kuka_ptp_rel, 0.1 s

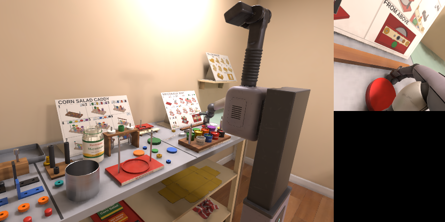R joints 99 65 47 76 -121 -42 81, 541 -465 862, 0 0 -100, 71 -70 0, 69, tips 13 -2 105, 20 80 105, 6 79 105, -8 34 55. Torso joints 814. Base. Camera -291 806 1317, 69 -68 -23, -69 -72 6

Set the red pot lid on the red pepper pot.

GRIP(60.8)
SET_thumb({thumb_x 0.1, thumb_y 1.9, thumb_z 0.1})
SET_index({index_x 0.0, index_y -2.5, index_z 0.0})
SET_middle({middle_x 0.0, middle_y -2.2, middle_z 0.0})
